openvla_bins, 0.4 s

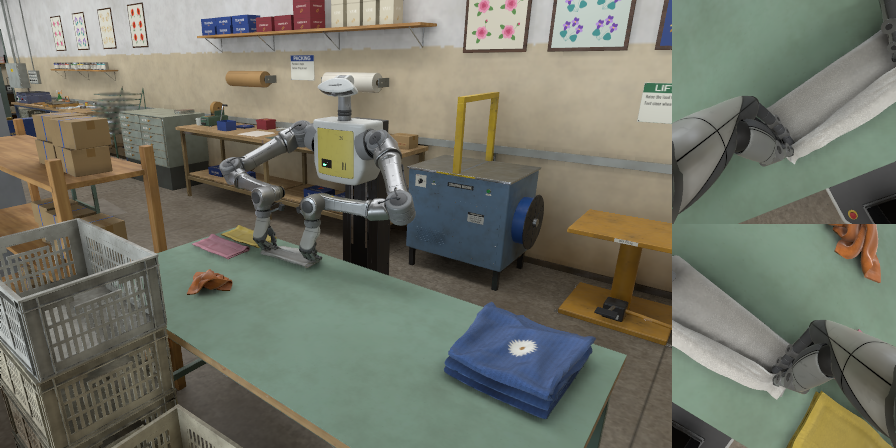R -273 96 2053, 34 62 71, -47 77 -44, 0, tips 17 40 135, 26 54 136, 5 54 135, -11 52 132. L -86 132 1951, 35 62 71, 47 -77 44, 0, tips 18 -48 134, 24 -63 135, 6 -49 134, -11 -52 131. Base. Camera 1600, -1 -94 -33

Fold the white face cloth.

126 127 126 128 128 128 0 128 128 128 128 128 128 128 128 128 128 128 128 127 126 126 128 128 128 0 128 128 128 128 128 128 128 128 128 128 128 128 128 128 128
